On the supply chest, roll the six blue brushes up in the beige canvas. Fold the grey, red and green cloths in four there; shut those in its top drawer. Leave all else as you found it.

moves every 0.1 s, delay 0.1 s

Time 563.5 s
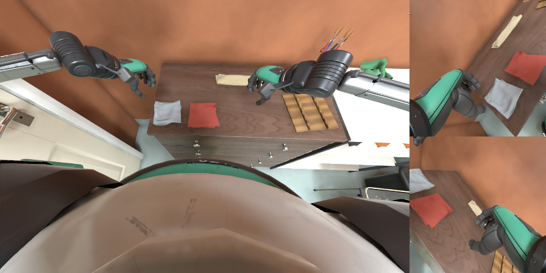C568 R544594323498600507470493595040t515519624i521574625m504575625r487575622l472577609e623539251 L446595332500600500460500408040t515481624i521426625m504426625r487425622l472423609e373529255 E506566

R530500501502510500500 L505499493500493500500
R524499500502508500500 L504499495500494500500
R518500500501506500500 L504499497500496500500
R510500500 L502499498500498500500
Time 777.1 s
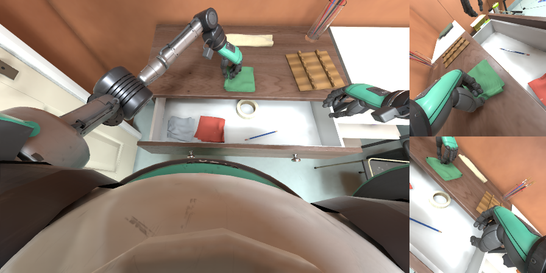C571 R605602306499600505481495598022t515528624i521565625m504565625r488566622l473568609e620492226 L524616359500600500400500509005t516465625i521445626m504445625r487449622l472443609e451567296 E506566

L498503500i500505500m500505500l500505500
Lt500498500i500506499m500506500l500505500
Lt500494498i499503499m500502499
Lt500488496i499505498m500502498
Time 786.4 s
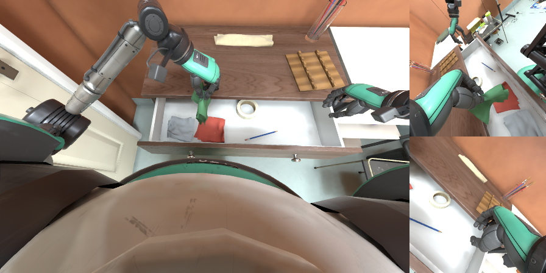C571 R605602306499600505481495598022t515528624i521565625m504565625r488566622l473568609e620492225 L498591313494600501400494504000t515463626i521448626m504449626r488453622l472451609e410574279 E506566

L497529496500500503500
L498529497
L499529498500500502500
L500526499500500502500
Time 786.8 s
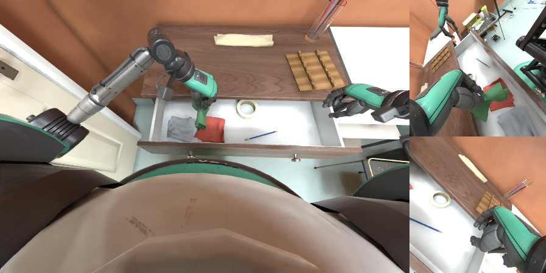C571 R605602306499600505481495598022t515528624i521565625m504565625r488566622l473568609e620492225 L496604312491600500401491504000t515463626i521448626m504449626r488453622l472451609e408576275 E506566

L501522499
L502519500500500501500
L502516500
L502513500
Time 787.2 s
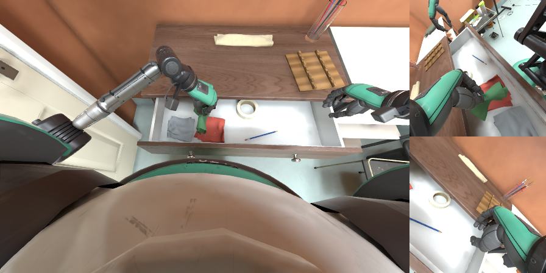C571 R605602306499600505481495598022t515528624i521565625m504565625r488566622l473568609e620492225 L497613312488599500401488504000t515463626i521448626m504449626r488453622l472451609e409578272 E506566

L502510499
L501505499501500500500
L500501500
hold
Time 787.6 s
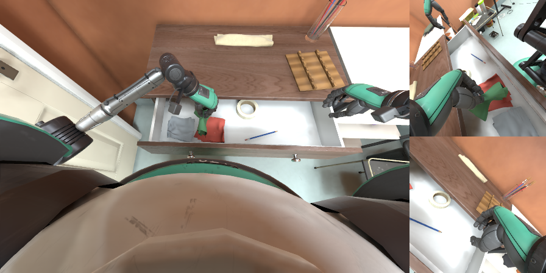C571 R605602306499600505481495598022t515528624i521565625m504565625r488566622l473568609e620492225 L497617311488599501401488504000t515463626i521448626m504449626r488453622l472451609e409579271 E506566

hold
L500500500
hold
L500501500
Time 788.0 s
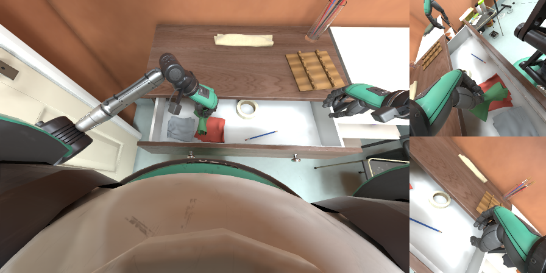C571 R605602306499600505481495598022t515528624i521565625m504565625r488566622l473568609e620492225 L497617312488599501401488504000t515463626i521448626m504449626r488453622l472451609e409579271 E506566

L502504500500500501500
L504507499500500502500
L507509499500499502500
L509511500500499503500
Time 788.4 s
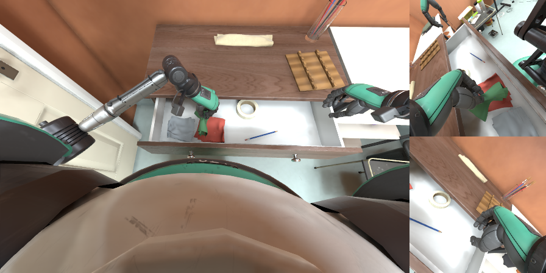C571 R605602306499600505481495598022t515528624i521565625m504565625r488566622l473568609e620492225 L498619311486599501401486504000t515463626i521448626m504449626r488453622l472451609e410580272 E506566

L510511499500500503500
L512509499500500503500
L514507499500500503500
L515507500501500504500
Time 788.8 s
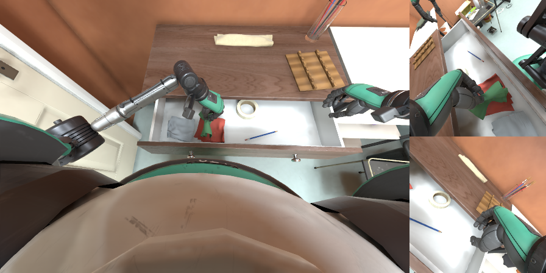C571 R605602306499600505481495598022t515528624i521565625m504565625r488566622l473568609e620492225 L503624311482598500402482504000t515463626i521448626m504449626r488453622l472451609e415581273 E506566

L515507499501500504500
L516506499500500503500
L516505499500500502500
L516505499500500502500
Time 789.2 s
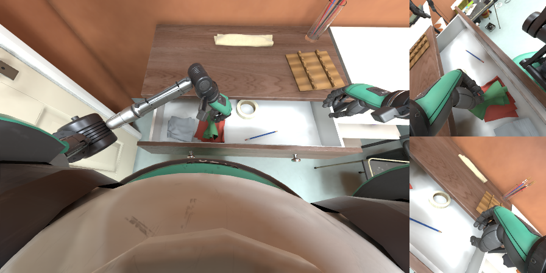C571 R605602306499600505481495598022t515528624i521565625m504565625r488566622l473568609e620492225 L510627311477597501403477504000t515463626i521448626m504449626r488453622l472451609e423583276 E506566

L515506499500500502500
L515506499500500502500
L515506500501500502500
L514507499501500502500
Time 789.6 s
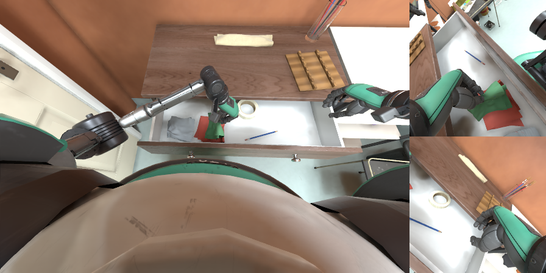C571 R605602306499600505481495598022t515528624i521565625m504565625r488566622l473568609e620492225 L516630311473596500404473504000t515463626i521448626m504449626r488453622l472451609e430584278 E506566

L514508499
L513508499500500501500
L511507499500500501500
L509506500
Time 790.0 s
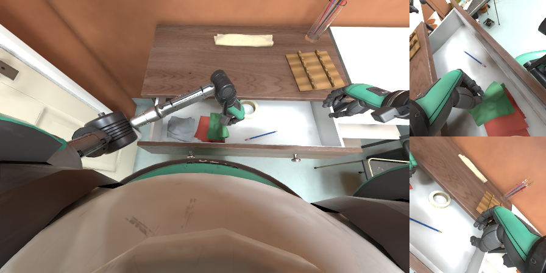C571 R605602306499600505481495598022t515528624i521565625m504565625r488566622l473568609e620492225 L523633310471596501404471503000t515463626i521448626m504449626r488453622l472451609e438584279 E506566

L507505500
L506503500500500500500
hold
hold
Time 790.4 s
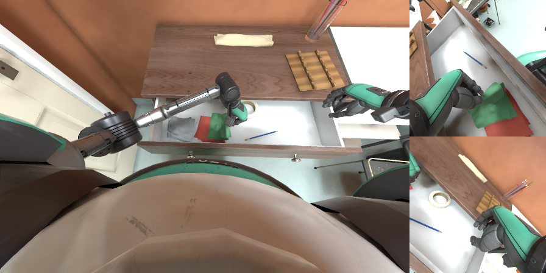C571 R605602306499600505481495598022t515528624i521565625m504565625r488566622l473568609e620492225 L525635310470596501405470503000t515463626i521448626m504449626r488453622l472451609e440585279 E506566

hold
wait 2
L503502499
L506505499
L509507499
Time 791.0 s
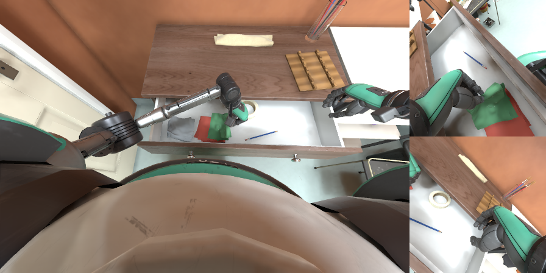C571 R605602306499600505481495598022t515528624i521565625m504565625r488566622l473568609e620492225 L526636310471596501405471503000t515463626i521448626m504449626r488453622l472451609e441585279 E506566

L511508499
L511509500
L512509499501501500500
L511509499
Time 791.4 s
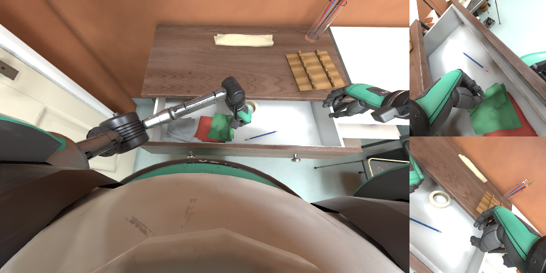C571 R605602306499600505481495598022t515528624i521565625m504565625r488566622l473568609e620492225 L530640310470595501405470503000t515463626i521448626m504449626r488453622l472451609e445585279 E506566

L511510499
L510511499500500499500
L510510499500500498500
L510511499500500498500
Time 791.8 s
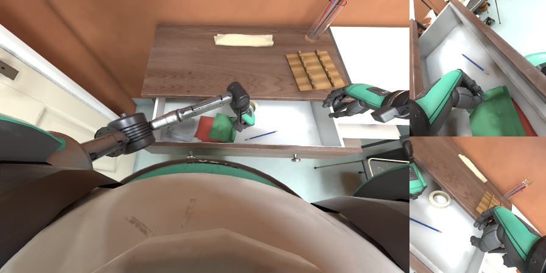C571 R605602306499600505481495598022t515528624i521565625m504565625r488566622l473568609e620492225 L535644310471596501404471504000t515463626i521448626m504449626r488453622l472451609e450585278 E506566

L510511499500500498500
L509511500500500498500
L510510500500500497500
L509510499500500497500
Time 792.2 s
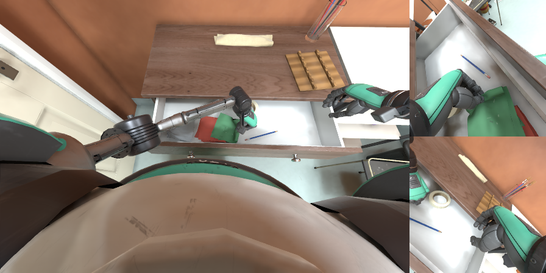C571 R605602306499600505481495598022t515528624i521565625m504565625r488566622l473568609e620492225 L539649310473596501404473504000t515463626i521448626m504449626r488453622l472451609e454585277 E506566

L507509499500499497500
L505507500
L504505500500500498500
L502503500
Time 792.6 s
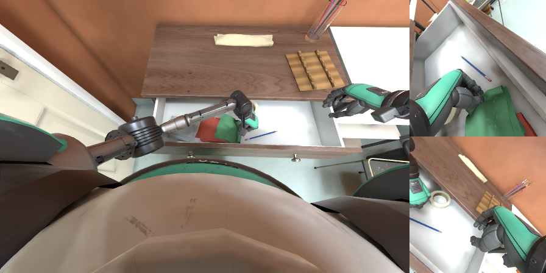C571 R605602306499600505481495598022t515528624i521565625m504565625r488566622l473568609e620492225 L543653310477597501403477504000t515463626i521448626m504449626r488453622l472451609e456586276 E506566

hold
hold
L501499500r500499500
L502499500t501490497i500503499m500499499r499495501l499495501
L503499500t500501498i500493500m500491499r500490500l499487501
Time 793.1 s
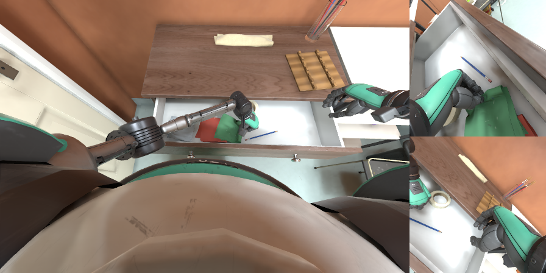C571 R605602306499600505481495598022t515528624i521565625m504565625r488566622l473568609e620492225 L543653310478597501403478504000t515463626i521448626m504449626r488453622l472451609e457586276 E506566

L502499499t500509499i500486501m500488500r499479502l500482500e500497504
L502499499t500512499i500487499m501487500r500485500l501486500e498496506
L501499500t500509500m500493500l501493499e498497506
Li500497499m500497500l501497499e499498503
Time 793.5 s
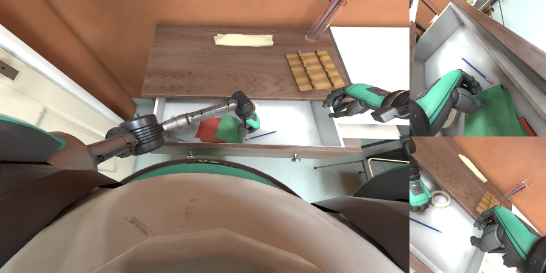C571 R605602306499600505481495598022t515528624i521565625m504565625r488566622l473568609e620492225 L544653309478598501403478504021t515471624i521435626m504435625r487434623l472433610e457584277 E506566

L500499500500500499500
Ll500499500
hold
hold
hold
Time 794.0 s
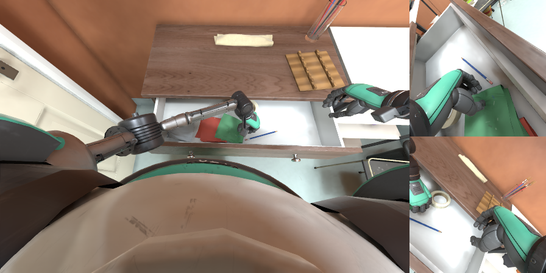C571 R605602306499600505481495598022t515528624i521565625m504565625r488566622l473568609e620492225 L544653309479598501402479504025t515473624i521433625m504434625r487434622l472431609e457584278 E506566

hold
L502493501500500499500
L504486501500500498500
L503479500500500498500
L501475500500500498500
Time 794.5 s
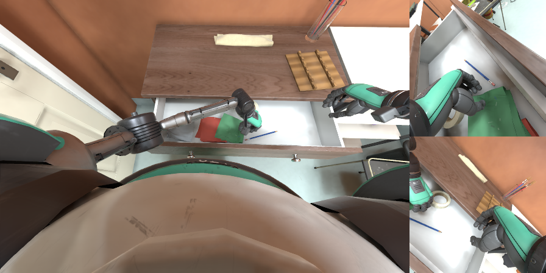C571 R605602306499600505481495598022t515528624i521565625m504565625r488566622l473568609e620492225 L546649310481598501402480504025t515473624i521433625m504434625r487434622l472431609e456584279 E506566

L501473500500500498500
L500473500500500498500
L499473500500500498500
L499473500499500497500
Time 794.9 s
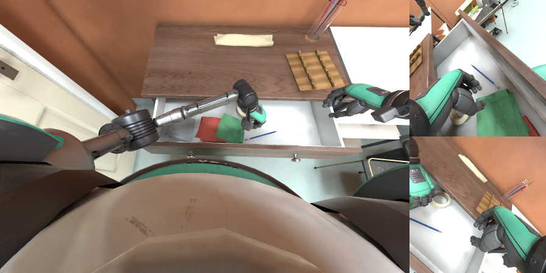C571 R605602306499600505481495598022t515528624i521565625m504565625r488566622l473568609e620492225 L546637310484599501401484504025t515473624i521433625m504434625r487434622l472431609e453583280 E506566

L499473500
L497474500500500498500
L497474500500500498500
L497476500500500498500
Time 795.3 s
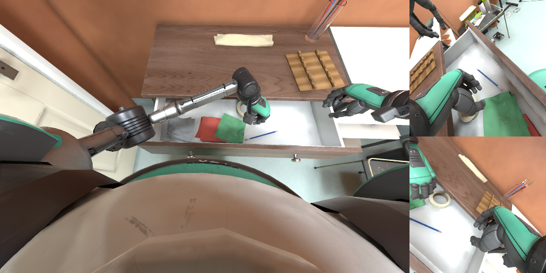C571 R605602306499600505481495598022t515528624i521565625m504565625r488566622l473568609e620492225 L545626309488599501401488504025t515473624i521433625m504434625r487434622l472431609e450582282 E506566

L497480501
L497486500499500499500
L499492500
hold
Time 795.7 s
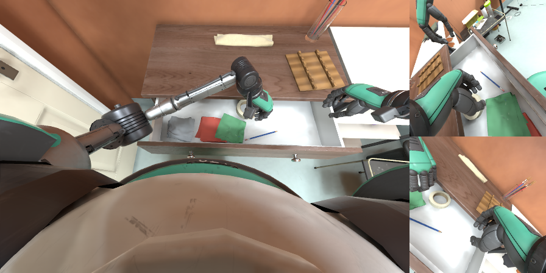C571 R605602306499600505481495598022t515528624i521565625m504565625r488566622l473568609e620492225 L544618310490599500401490504025t515473624i521433625m504434625r487434622l472431609e448581283 E506566

hold
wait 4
R500500499
hold
Re498496504
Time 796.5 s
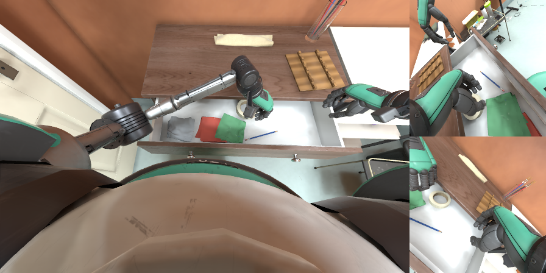C571 R605602306499600505481495598022t515528624i521565625m504565625r488566622l473568609e620492225 L544618310490599500401490504025t515473624i521433625m504434625r487434622l472431609e448581284 E506566

Re498496506
R500500500e497495506
hold
R500500500499500500500
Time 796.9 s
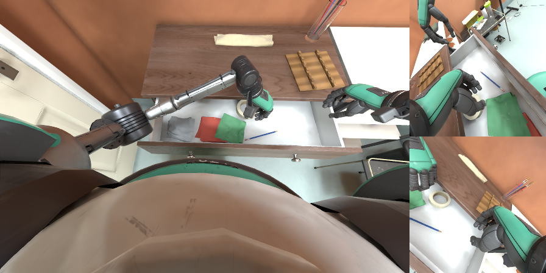C571 R605602306499600505481495598022t515528624i521565625m504565625r488566622l473568609e620492226 L544618310490599500401490504025t515473624i521433625m504434625r487434622l472431609e448581284 E506566

R499500497500500500500t500504500i500497500m500495500r500495500l500496500 L499499500
R497500490503501500500t500505500i500496500r500494500l500495500e500500489 L499495500500499499500
R495500482505502501500m500495500r500494500l500495500e500502479 L498490500
R493500476506502501500t500504500i500496500m500495500r500495500l500495500e500505471 L495487500500499499500
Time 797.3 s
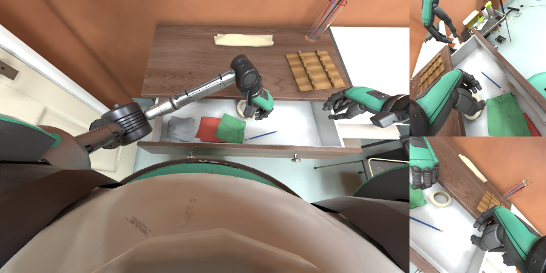C571 R604602304499600507482493598015t515532624i521562625m504561625r488561622l473564609e619491225 L544616310491600500400491503025t515473624i521433625m504434625r487434622l472431609e448581283 E506566

R490501472507502501500t500504500i500496500l500496500e500508465 L493486500500498498500
R488502470508503501500t500504500i500496500l500497500e498510461 L491485500500497498500
R487503468509504501500t500502500i500499500e495510462 L489484500500498498500
R487504468509503501500t500506498i500497499m500498499e493508467 L487485501500498498500
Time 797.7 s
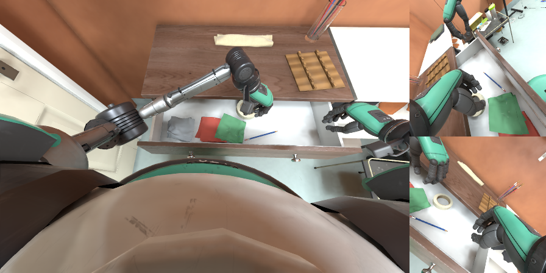C571 R600602292498598519486481597006t515536624i521558625m504557625r488557622l473559609e619494210 L541610310493600500400493500025t515473624i521433625m504434625r487434622l472431609e445581284 E506566

R486504469509503501500t499500500i500501500m500499500 L486485501500497498500
R486506470510503501500t500503499i500498499m500499499 L484487501500496498500
R486509471511503501500t501506498i500497499m500498499 L482488501500495499500
R485511470512503501500t501508498i500496499e507509507 L479489501500494499500
